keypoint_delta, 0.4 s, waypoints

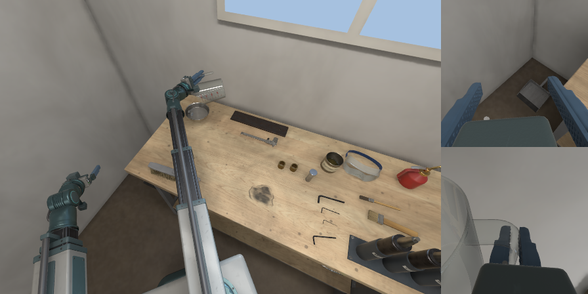R -114 637 903, 50 8 86, -19 -96 20, 10. L -595 755 407, -31 57 76, 93 0 38, 80. Camera 921, -2 82 57, 100 3 0

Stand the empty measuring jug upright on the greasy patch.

R600515383472524509491542502 L500500500
